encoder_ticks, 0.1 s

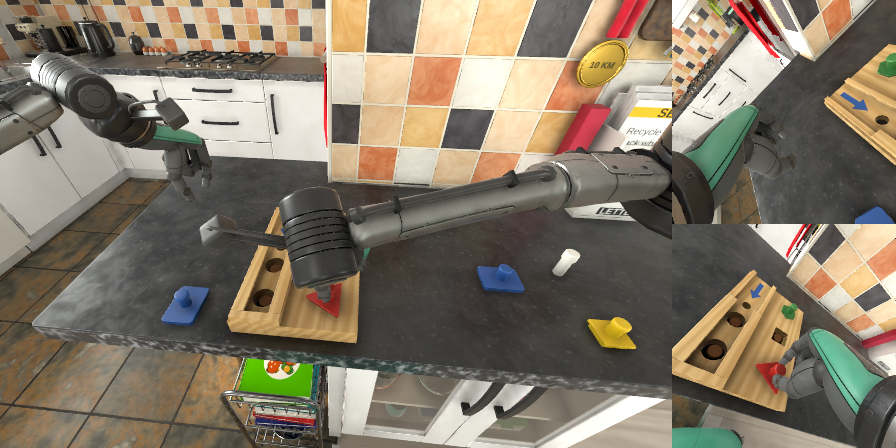R joints 105 29 -98 126 59 -97 112, 408 -23 72, 0 -1 -100, 97 -26 1, 7, tips 15 31 124, 15 61 125, 7 45 63, -10 42 56, -22 41 51. L joints 83 51 -62 94 69 -73 20, 599 204 136, 1 1 -100, -94 34 -1, 17, tips 15 -24 124, 15 -69 125, 7 -43 74, -10 -41 66, -21 -39 59. Torso joints 252. Base. Camera 140 -8 415, 77 -7 -64, -9 -100 1
3242,2375,937,3485,2722,940,3320,7,15,31,124,15,61,125,7,45,63,-10,42,56,-22,41,51,2989,2628,1344,3123,2834,1222,2279,17,15,-24,124,15,-69,125,7,-43,74,-10,-41,66,-21,-39,59,252,0,0,2048

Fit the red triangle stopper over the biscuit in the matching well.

3240,2374,935,3484,2720,942,3320,8,15,30,124,15,62,125,7,45,62,-11,43,56,-21,41,52,2989,2627,1344,3122,2834,1222,2278,17,15,-24,124,16,-69,125,7,-43,74,-10,-41,66,-21,-39,59,252,0,0,2048
